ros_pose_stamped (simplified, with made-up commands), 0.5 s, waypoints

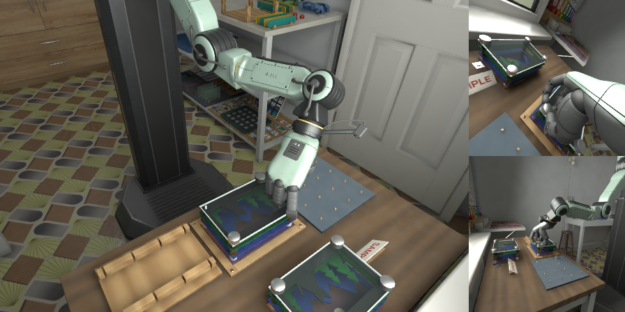R 730 -8 789, 0 0 -100, 31 -95 0, 2, tips 11 40 129, 35 70 131, 8 53 84, -13 50 75. Base. Camera 1057 -388 1304, -65 45 -61, 57 82 1
pose: {position: {x: 0.7305, y: -0.0082, z: 0.7888}, orientation: {x: -0.988, y: -0.157, z: -0.001, w: 0.001}}
gripper: {position: 0.0018}
thumb: {thumb_x: 0.0112, thumb_y: 0.0405, thumb_z: 0.1288}
index: {index_x: 0.0352, index_y: 0.0702, index_z: 0.1306}
middle: {middle_x: 0.0082, middle_y: 0.0525, middle_z: 0.0843}
ring: {ring_x: -0.0134, ring_y: 0.0499, ring_z: 0.0750}
base: {forward: 0.0000, left: 0.0000, turn_left: 0.000}

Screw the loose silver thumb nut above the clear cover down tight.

pose: {position: {x: 0.7307, y: -0.0083, z: 0.7877}, orientation: {x: -0.988, y: -0.157, z: -0.001, w: 0.001}}
gripper: {position: 0.0000}
thumb: {thumb_x: 0.0241, thumb_y: 0.0477, thumb_z: 0.1240}
index: {index_x: 0.0262, index_y: 0.0646, index_z: 0.1259}
middle: {middle_x: 0.0082, middle_y: 0.0525, middle_z: 0.0840}
ring: {ring_x: -0.0134, ring_y: 0.0498, ring_z: 0.0745}
base: {forward: 0.0001, left: 0.0000, turn_left: 0.000}
